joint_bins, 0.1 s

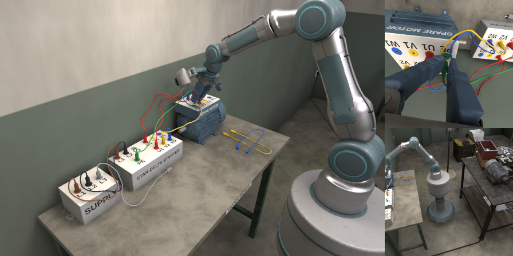R joints -12 25 97 3 33 3, 669 139 241, 40 11 -91, -13 99 6, 11. Torso joints 179. Base. Camera -196 765 731, 70 -50 -52, -56 -83 4

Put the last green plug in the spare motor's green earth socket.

128 128 129 128 127 127 0 128 128 128 128
